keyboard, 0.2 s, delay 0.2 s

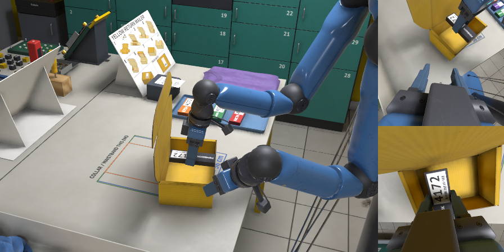R 26 759 1092, -15 99 2, 13 0 99, 47. L 93 705 880, -36 74 56, 84 0 55, 55. Base. Camera 877, 1 51 86, 100 -2 0

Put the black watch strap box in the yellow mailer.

R> f1 s2 x3
